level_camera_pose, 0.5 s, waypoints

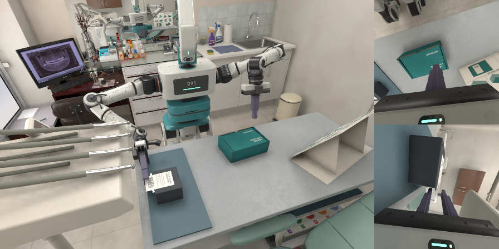R -201 659 545, 26 17 -95, 5 -98 -17, 30. L 321 563 854, 4 97 -25, 99 0 17, 0. Base. Camera 742, -3 58 82, 100 4 0
R450665386526517405505402483030 L580641463504597475599500517000 B500500500

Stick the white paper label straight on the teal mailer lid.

R450665386526517405505402483004 L580641463504597474599500517000
